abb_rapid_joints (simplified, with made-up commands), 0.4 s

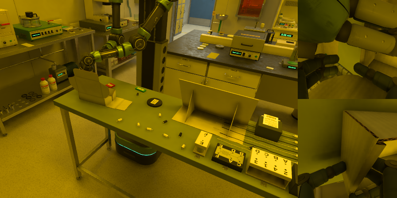R joints -3 -5 90 -22 -59 -86, 518 -186 877, 34 38 -86, -31 91 28, 4, tips 0 -9 126, 12 13 130, -12 11 131. L joints -37 29 53 -4 -77 -44, 556 -204 932, 18 -65 -74, -2 75 -66, 25, tips 0 19 127, 12 -23 130, -12 -23 130. Torso joints 794. Base. Camera 1391 814 1608, -75 -41 -52, -50 87 4
T_ROB_R: MoveAbsJ [-2.5,-5.1,89.7,-21.7,-58.7,-86.3], v10, fine, tool0;
T_ROB_R: g_MoveTo 3.9;
T_ROB_R: Set_thumb [0.0,-9.2,126.3];
T_ROB_R: Set_index [11.5,12.8,130.3];
T_ROB_R: Set_middle [-11.5,10.7,130.7];
T_ROB_L: MoveAbsJ [-37.3,29.4,52.9,-3.7,-76.6,-44.5], v10, fine, tool0;
T_ROB_L: g_MoveTo 25.1;
T_ROB_L: Set_thumb [0.0,19.5,126.7];
T_ROB_L: Set_index [11.5,-22.6,130.4];
T_ROB_L: Set_middle [-11.5,-23.0,130.5];
Set_torso [793.6];
Set_base [0.0,0.0,0.0];

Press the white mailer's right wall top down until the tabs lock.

T_ROB_R: MoveAbsJ [-2.2,-4.9,89.5,-21.2,-58.8,-86.8], v10, fine, tool0;
T_ROB_R: g_MoveTo 0.0;
T_ROB_R: Set_thumb [0.0,-6.5,126.6];
T_ROB_R: Set_index [11.5,9.9,128.3];
T_ROB_R: Set_middle [-11.5,1.8,124.7];
T_ROB_L: MoveAbsJ [-37.0,29.3,50.2,-2.9,-73.9,-44.8], v40, fine, tool0;
T_ROB_L: g_MoveTo 53.6;
T_ROB_L: Set_thumb [0.0,52.4,133.9];
T_ROB_L: Set_index [11.5,-22.6,130.7];
T_ROB_L: Set_middle [-11.5,-23.1,131.0];
Set_torso [792.2];
Set_base [0.0,-0.1,0.0];
